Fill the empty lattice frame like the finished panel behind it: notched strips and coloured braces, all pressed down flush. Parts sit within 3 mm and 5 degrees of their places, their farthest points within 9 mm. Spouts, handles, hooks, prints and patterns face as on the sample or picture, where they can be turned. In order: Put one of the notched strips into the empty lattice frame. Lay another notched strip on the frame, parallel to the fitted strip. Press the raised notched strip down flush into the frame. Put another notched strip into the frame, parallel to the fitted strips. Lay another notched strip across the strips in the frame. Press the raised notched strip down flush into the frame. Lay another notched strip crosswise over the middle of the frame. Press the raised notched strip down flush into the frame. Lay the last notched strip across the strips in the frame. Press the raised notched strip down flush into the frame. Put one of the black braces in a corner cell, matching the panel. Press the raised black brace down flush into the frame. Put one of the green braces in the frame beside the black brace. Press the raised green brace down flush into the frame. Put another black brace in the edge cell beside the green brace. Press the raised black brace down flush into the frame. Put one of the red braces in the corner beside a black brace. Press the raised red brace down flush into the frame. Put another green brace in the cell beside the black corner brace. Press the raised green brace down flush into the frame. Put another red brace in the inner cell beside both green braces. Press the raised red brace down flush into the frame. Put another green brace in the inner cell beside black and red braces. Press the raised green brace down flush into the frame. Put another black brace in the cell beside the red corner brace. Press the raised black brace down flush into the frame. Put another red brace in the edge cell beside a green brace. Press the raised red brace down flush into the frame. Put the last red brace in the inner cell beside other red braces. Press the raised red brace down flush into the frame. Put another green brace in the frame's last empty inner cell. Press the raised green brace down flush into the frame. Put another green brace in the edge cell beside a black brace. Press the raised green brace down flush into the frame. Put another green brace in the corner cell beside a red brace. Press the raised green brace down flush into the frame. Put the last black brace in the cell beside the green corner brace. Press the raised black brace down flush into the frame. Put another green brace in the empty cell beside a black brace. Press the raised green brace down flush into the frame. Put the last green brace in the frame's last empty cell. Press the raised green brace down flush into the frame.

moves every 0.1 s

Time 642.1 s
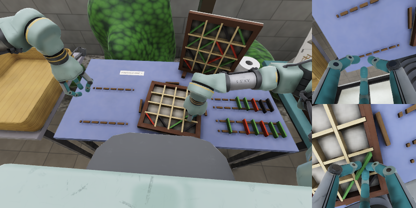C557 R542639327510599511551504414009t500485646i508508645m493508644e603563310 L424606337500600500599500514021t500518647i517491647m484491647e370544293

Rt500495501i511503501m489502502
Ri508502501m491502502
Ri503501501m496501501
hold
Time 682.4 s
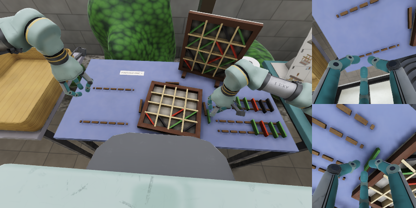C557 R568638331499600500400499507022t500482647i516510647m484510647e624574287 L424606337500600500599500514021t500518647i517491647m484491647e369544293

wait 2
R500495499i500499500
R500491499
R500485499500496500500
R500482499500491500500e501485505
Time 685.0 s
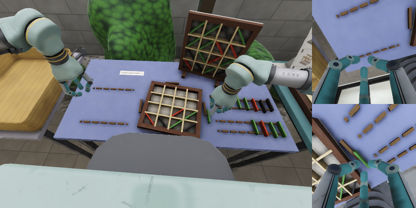C557 R566632328500600500534500406021t500482647i516509647m484510647e624558292 L424606337500600500599500514021t500518647i517491647m484491647e369544293

R499498497500461500500
R499499497500461501500
R499500497500462501500
R499500497500462501500e497491504
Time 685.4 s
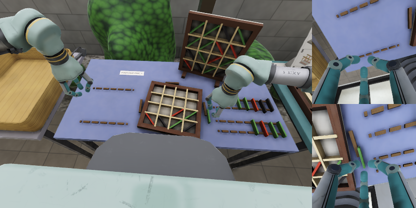C557 R566632328500600500571500429021t500482647i516509647m484510647e624555292 L424606337500600500599500514021t500518647i517491647m484491647e370544293

R499503497500462500500
R498506497501462500500
R498511497500463500500
R499513498500465500500
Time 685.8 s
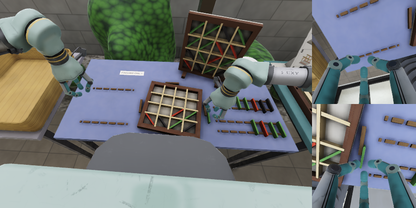C557 R565634327500600500594500465021t500482647i516509647m484510647e623554293 L424606337500600500599500514021t500518647i517491647m484491647e369544293

R499511498500472500500
R500508498500480500500
R500504498500489500500
hold
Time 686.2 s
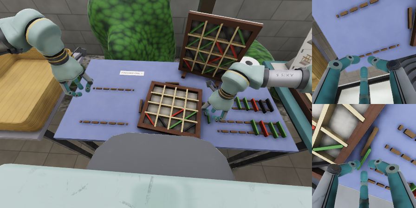C557 R565638327500600499600500492021t500482647i516509647m484510647e622554294 L424606337500600500599500514021t500518647i517491647m484491647e369544293

hold
hold
R500504500501500500500
R500509500
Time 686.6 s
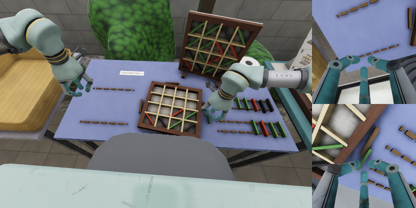C557 R565638327500600500600500493021t500482647i516509647m484510647e622554295 L424606337500600500599500514021t500518647i517491647m484491647e370544293

R500514499
R500515499
R500513499
R500510499
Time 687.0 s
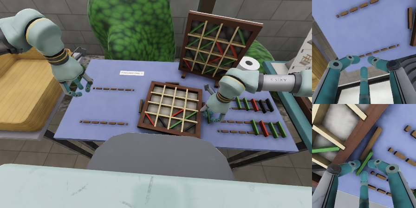C557 R565643327500600500600500493021t500482647i516509647m484510647e621557295 L424606337500600500599500514021t500518647i517491647m484491647e369544293

hold
R500502499
hold
Rt500505500i496498500m504498500
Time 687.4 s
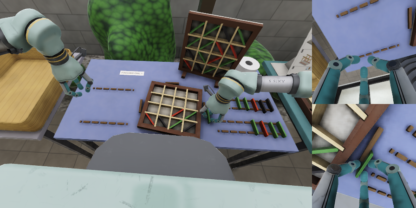C557 R565645327500600500600500493021t500482647i516509647m484510647e621558295 L424606337500600500599500514021t500518647i517491647m484491647e369544293

Rt500506500i495497500m504497500
Rt500506500m504497500
Rt500506500i495497500m505497500
Rt500500499i499499500m505497500
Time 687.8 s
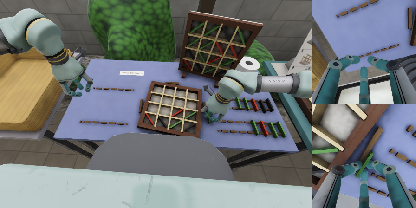C557 R565644327500600500600500493011t500487648i512507648m488508647e621558295 L424606337500600500599500514021t500518647i517491647m484491647e370544293

Rm505496499
Rm506496499
Rt500507497i492495496m506496496
Rt500518491i480488487m517489488
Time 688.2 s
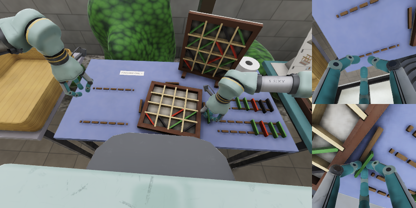C557 R565645327500600500600500493006t500487647i509506646m493506646e621558295 L424606337500600500599500514021t500518647i517491647m484491647e369544293

Rt500527484i471482476m526484477
Rt500528482i473481475m527481475
Ri473482475m528481474
Rt500526483
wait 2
R500493499
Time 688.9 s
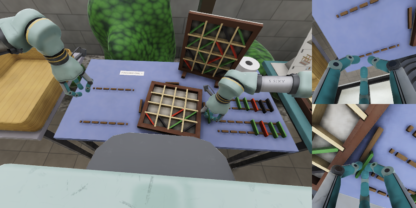C557 R565645327500600500600500493002t500489646i505506644m495506645e621558295 L424606337500600500599500514021t500518647i517491647m484491647e369544293

R500485499
R499475499
R496468499500498501500
R486469501500495501500
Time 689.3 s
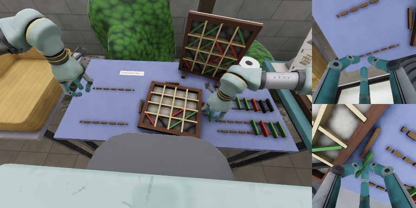C557 R564638327500600500600500493002t500489646i505506644m495506645e622555295 L424606337500600500599500514021t500518647i517491647m484491647e369544293

R474476503500491501500
R458486505500485500500
R445493507500481500500
R437497508500478500500
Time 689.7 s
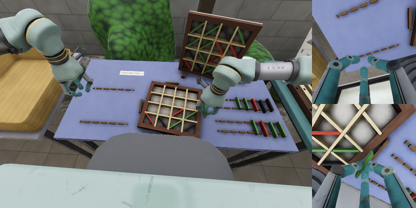C557 R553633329499600500600501507002t500489646i505506644m495506645e615551302 L424606337500600500599500514021t500518647i517491647m484491647e369544293

R433499508500477501500
R433501508500477501500
R433503507500477501500
R436505507500478501500
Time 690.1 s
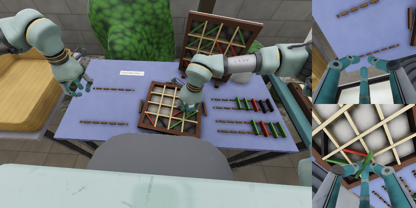C557 R531633332499600499595501533002t500489646i505506644m495506645e597552315 L425606337500600500599500514021t500518647i517491647m484491647e370544293

R440506507500479501500
R452505506500483501500
R466504504500488501500
R482502501501493501500
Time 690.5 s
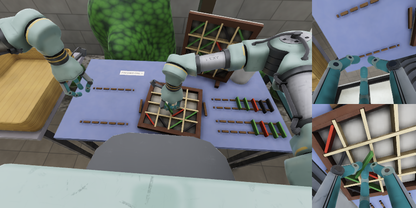C557 R514635334499600499586502551002t500489646i505506644m495506645e581553321 L425606337500600500599500514021t500518647i517491647m484491647e370544293

hold
hold
hold
hold
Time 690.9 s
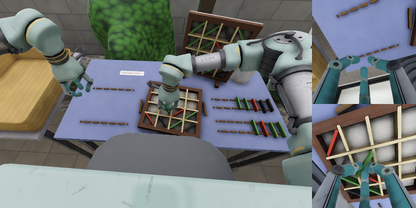C557 R512636334498600500584502554002t500489646i505506644m495506645e579554322 L425606337500600500599500514021t500518647i517491647m484491647e370544293

hold
hold
hold
R502498499
hold
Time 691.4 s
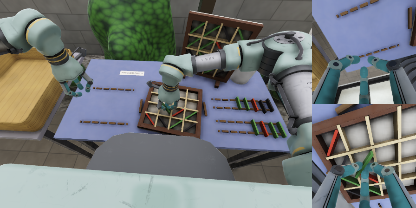C557 R512635334498600500584502554002t500489646i505506644m495506645e579554322 L425606337500600500599500514021t500518647i517491647m484491647e370544293

hold
hold
R501502499499501500500
R501505499
R501507498
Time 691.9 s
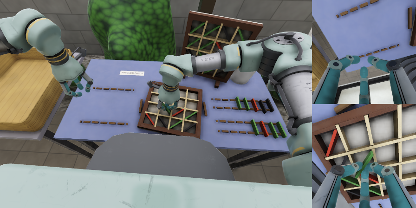C557 R512637334498600499585502553002t500489646i505506644m495506645e579554322 L425606337500600500599500514021t500518647i517491647m484491647e370544293

R501507498
R501506499
R501506499
R501506499
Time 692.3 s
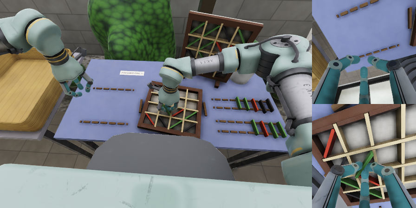C557 R512639334498600498585502553002t500489646i505506644m495506645e579556322 L425606337500600500599500514021t500518647i517491647m484491647e370544293

R501505499
R501504499
hold
hold
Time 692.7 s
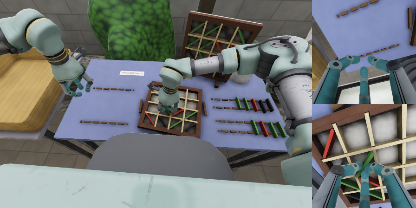C557 R512640335498600499585502553001t500489646i505506644m495506645e579557322 L425606337500600500599500514021t500518647i517491647m484491647e370544293

hold
R501501499
R501499499t500520488i479486483m522485482
Rt500507497i492495495m508495495
Rt500499500i501500500m499500500
Rt500498500i502501500m498501500
Rt500497500i503501500m498501500
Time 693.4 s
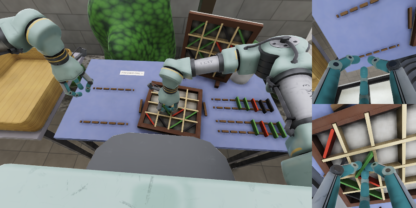C557 R512639334498600499585502553006t500486647i507507645m493507646e579557322 L425606337500600500599500514021t500518647i517491647m484491647e370544293

Rt500497499i503502499m497502499
Rt500493500i507503501m492503501
Rt500495500i508502501m491503501
Ri507502502
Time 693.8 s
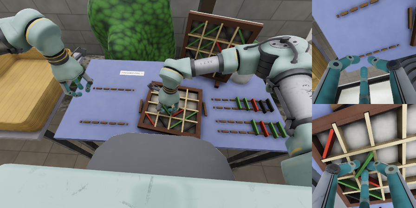C557 R512640334498600499585502553018t500480646i513509645m487509646e579557322 L425606337500600500599500514021t500518647i517491647m484491647e370544293

hold
R501498499
R501495499m499500500
R502491500i501500500
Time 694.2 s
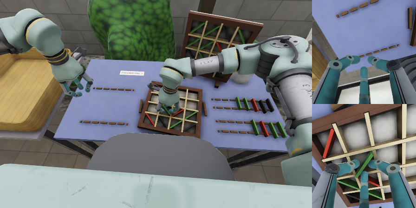C557 R512639334498600499585502553023t500480646i516510646m483510646e579556322 L425606337500600500599500514021t500518647i517491647m484491647e370544293

R501488500
R501486499
R498488498
R495490497
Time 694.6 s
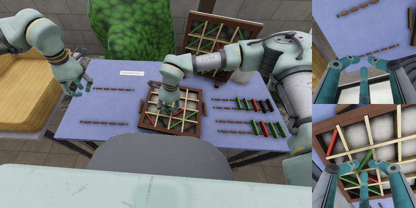C557 R512635334498600499585502553024t500480646i517510646m483510646e579554322 L425606337500600500599500514021t500518647i517491647m484491647e370544293

R492496496
R491501496
R494506496
R497510497
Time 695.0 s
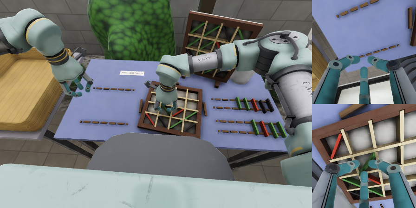C557 R509636334498600499585502553024t500480646i516510646m483510646e577554323 L425606337500600500599500514021t500518647i517491647m484491647e370544293

R500512498
R501515498
R501517498i501499501
R501518498499500500500i502500502m499500502
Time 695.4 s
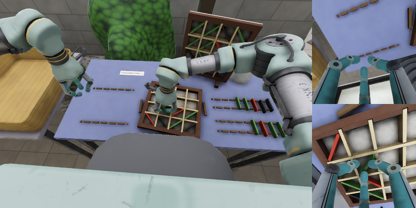C557 R509639334498600499585502553023t500480646i516510645m484510645e576556323 L425606337500600500599500514021t500518647i517491647m484491647e370544293

R501516498m498500502
hold
R501509497
Rm498501502
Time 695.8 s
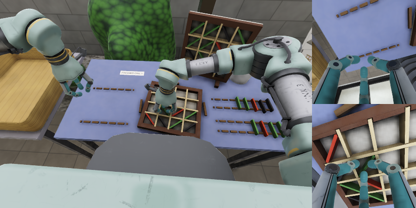C557 R509640334498600499585502553022t500480646i516509645m484509645e575557323 L425606337500600500599500514021t500518647i517491647m484491647e370544293

Ri503502503
Rm498501503
hold
R501509497m497501503
R501506497i504503503m497502503
R501500497
R503491498i505503503
R507480498500501500500m496502502
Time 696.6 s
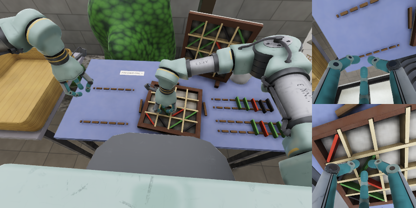C557 R509639334499600498585502553024t500480646i517510647m483510647e576557323 L425606337500600500599500514021t500518647i517491647m484491647e370544293

R518474500500503500500t500502500i497498499m503498499
R533476500500505500500i497498498m502498498
R549485501500507500500i496498498
R561492502500508500500
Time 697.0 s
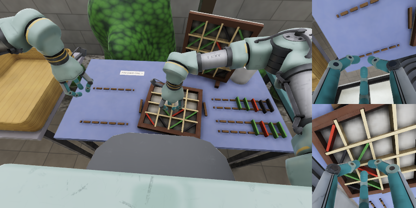C557 R518633334499600499587502549021t500481646i516509647m484509647e584551320 L425606337500600500599500514021t500518647i517491647m484491647e370544293

R568497503500509500500
R571498504500509500500
R572499504500509500500
R572499504500509499500
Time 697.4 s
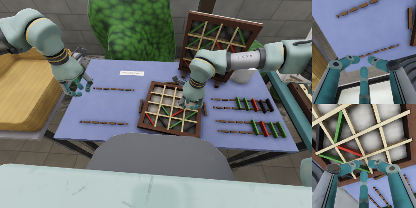C557 R540632336498600499592502540021t500482646i516509647m484509646e603549311 L425606337500600500599500514021t500518647i517491647m484491647e370544293

R572499503500510499500
R571499503500510499500
R571499503500510499500
R571499503500510499500
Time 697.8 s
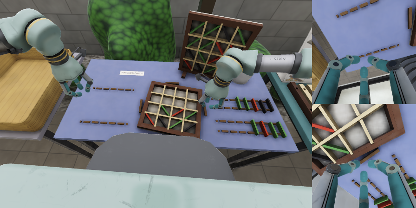C557 R563632337499600499595502530021t500482646i516509647m484509646e618548299 L424606337500600500599500514021t500518647i517491647m484491647e369544293

R572499503501510499500
R572499503500510500500
R572499503500509500500
R571499503500509500500
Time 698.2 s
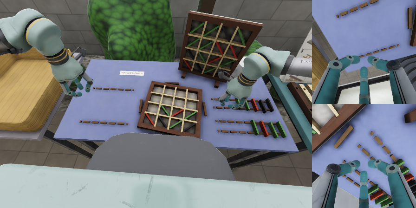C557 R586632338499600499598501519021t500482646i516509647m484509646e628548287 L424606337500600500599500514021t500518647i517491647m484491647e369544293

R571499503501509499500
R571499504501510499500
R571501504500510499500
R570505504500510499500
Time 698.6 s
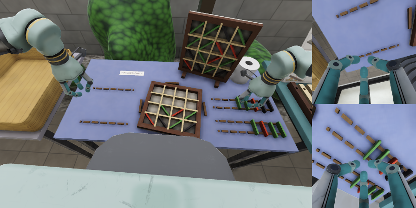C557 R610632340499600500600501508021t500482646i516509647m484509646e634548278 L424606337500600500599500514021t500518647i517491647m484491647e369544293

R569509503500509499500
R567513503500509499500
R558513502500508499500
R544510501500506499500
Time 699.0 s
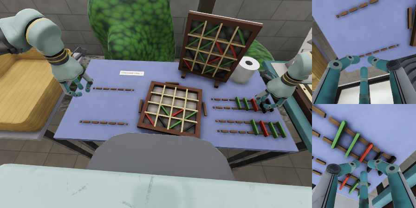C557 R632636341499600499600501498021t500482646i516509647m484509646e635551276 L424606337500600500599500514021t500518647i517491647m484491647e369544293

R527506500
R513502500501502499500
hold
hold
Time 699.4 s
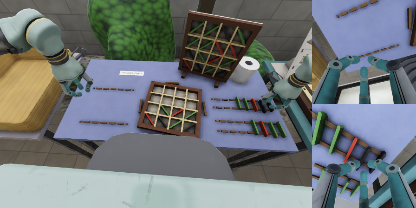C557 R639638342500600499600500494021t500482646i516509647m484509646e635552276 L424606337500600500599500514021t500518647i517491647m484491647e369544293

hold
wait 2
R498498499
hold
hold
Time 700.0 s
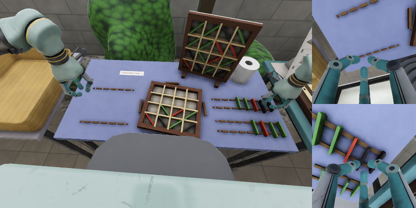C557 R638638342500600500600500494021t500482646i516509647m484509646e635552276 L424606337500600500599500514021t500518647i517491647m484491647e369544293

hold
hold
R498503501500498500500
R496507502500497500500
R496512502
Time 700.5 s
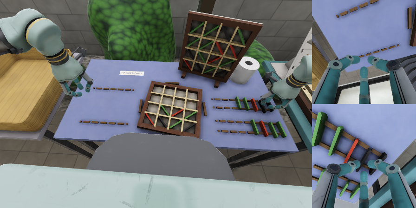C557 R638640342500600500600500496021t500482646i516509647m484509646e634553277 L424606337500600500599500514021t500518647i517491647m484491647e369544293

R498514501
R499513499
R500510499
R499505499
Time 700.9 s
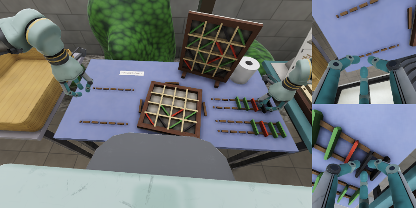C557 R638644342500600499600500497021t500482646i516509647m484509646e633555278 L424606337500600500599500514021t500518647i517491647m484491647e369544293

hold
hold
Rt500503500i496498500m503498500
Rt500504500m504498500
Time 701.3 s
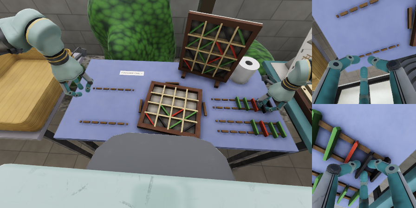C557 R638645343500600500600500497018t500483646i514508647m485508646e633556278 L424606337500600500599500514021t500518647i517491647m484491647e369544293

Rt500504500i496497500m504498500
Rt500504500i495497500m504498500
Rt500504500m504498500
Rt500499500i495497500m504498500
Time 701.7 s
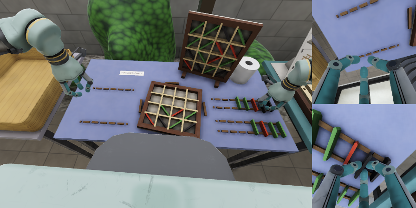C557 R638644343500600500600500497010t500486647i510507647m489507647e633556278 L424606337500600500599500514021t500518647i517491647m484491647e369544293

Ri494496499m500500499
Ri494496499m499500500
Rt500506498i493495496m506496497
Rt500517492i482489486m519489488
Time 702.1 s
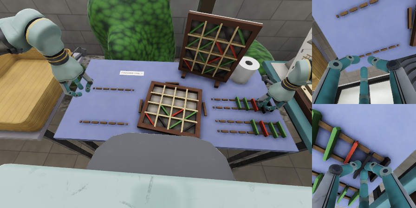C557 R638644343500600500600500497005t500485647i505505647m491505646e633556278 L424606337500600500599500514021t500518647i517491647m484491647e369544293

Rt500526485i473483475m529483477
Rt500527483i472481472m530483474
hold
Rm528483475
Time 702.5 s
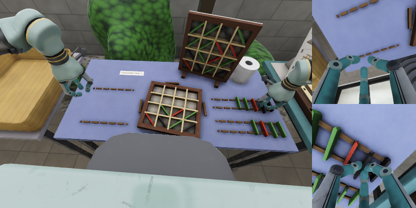C557 R638645343500600500600500497001t500488646i504505645m494505645e633556278 L424606337500600500599500514021t500518647i517491647m484491647e369544293

hold
hold
R500492499
R499485499
R498474499
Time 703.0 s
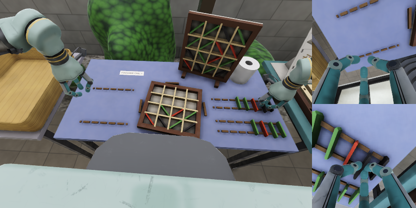C557 R638642343500600500600500497001t500488646i504505645m494505645e633555278 L424606337500600500599500514021t500518647i517491647m484491647e369544293

R495468498500499500500e503483497
R484469498500498501500e502482498
R471476498500496501500
R453485498500494501500
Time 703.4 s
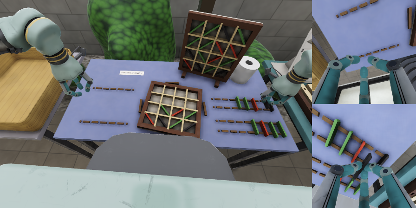C557 R632633343499600500600501499001t500488646i504505645m494505645e635549276 L424605337500600500599500514021t500518647i517491647m484491647e369544293

R439492498500493500500
R430497497500492501500
R427498497500491501500
R426499497500490501500
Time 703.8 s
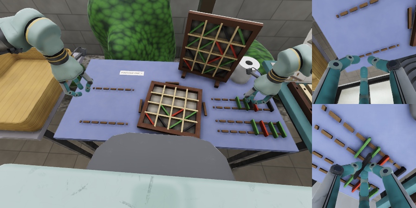C557 R610632342499600500600501509001t500488646i504505645m494505645e633548279 L424606337500600500599500514021t500518647i517491647m484491647e369544293

R426499497499490501500
R426499497499491501500
R426498497500491501500
R426498497500491501500
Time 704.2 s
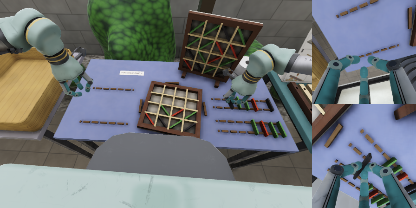C557 R586632341499600499598502519001t500488646i504505645m494505645e628548288 L424606337500600500599500514021t500518647i517491647m484491647e369544293

R426498497500491501500
R427499497500491502500
R426499497500491502500e460500539
R427499497500490502500e458502539
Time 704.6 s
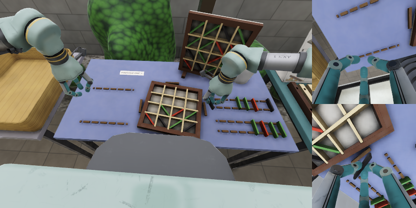C557 R562632341497600499596503529001t500488646i504505645m494505645e618548299 L424606337500600500599500514021t500518647i517491647m484491647e369543293

R427499497500490501500
R427498497500490501500
R427499497500491501500
R427499497500491501500
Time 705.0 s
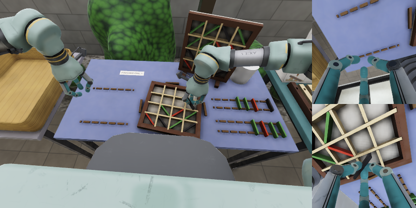C557 R538632340497600498592504540001t500488646i504505645m494505645e602549312 L424606337500600500599500514021t500518647i517491647m484491647e370544293

R427500497500491501500
R427501497499491501500
R427503497499491501500
R429505497500491501500
